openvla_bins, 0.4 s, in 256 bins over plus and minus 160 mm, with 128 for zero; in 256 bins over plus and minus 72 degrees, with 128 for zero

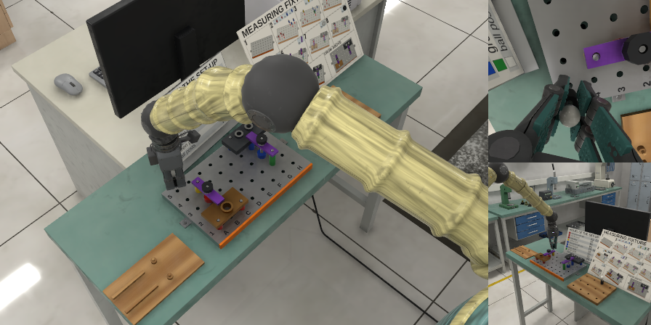R -179 43 1411, 3 61 79, 26 76 -59, 13. Camera 1212, -3 -61 -79

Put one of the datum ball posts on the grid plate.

128 134 135 128 128 128 0
